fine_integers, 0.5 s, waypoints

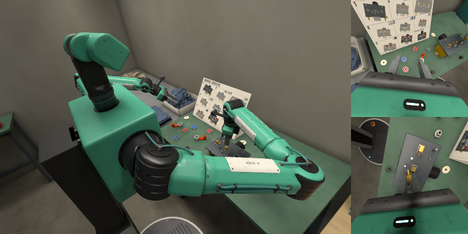R 511 -52 169, -8 14 -99, 88 48 0, 13. L 490 373 258, 63 -40 -67, -54 -84 0, 50. Base. Camera -4 -575 851, 37 74 -56, 82 -54 -18
51139,-5177,16856,-15289,-25749,-1229,1285,49015,37324,25828,25670,-7502,11495,4986,0,0,0

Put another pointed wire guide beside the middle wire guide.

51877,-9459,15981,-20034,-22538,-1688,651,49009,37309,25841,25676,-7507,11495,4986,-1,6,-1
